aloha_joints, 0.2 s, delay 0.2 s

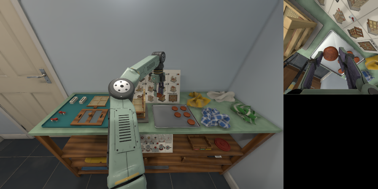R joints -18 112 94 54 63 101 -77, 835 -136 169, -9 -8 -99, 63 -78 1, 47. Torso joints 612. Base. Camera 245 -2 542, 84 -2 -55, -2 -100 0
[-0.314, 1.956, 1.648, 0.948, 1.092, 1.755, -1.344, 0.39, 0.612, 0.000, 0.000, 0.000]

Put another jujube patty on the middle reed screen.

[-0.403, 2.046, 1.625, 0.917, 1.028, 1.813, -1.559, 0.37, 0.612, 0.000, 0.000, 0.000]
